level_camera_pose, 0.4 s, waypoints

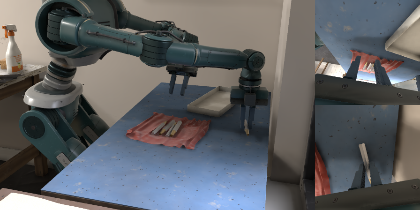R 287 440 1121, 0 100 -1, 99 0 -13, 13. L 76 401 1353, -23 81 -54, 93 1 -38, 34. Base. Camera 475, 0 32 95, 100 -1 0
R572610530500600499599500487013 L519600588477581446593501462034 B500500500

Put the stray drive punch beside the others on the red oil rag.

R534606534500600500595500469000
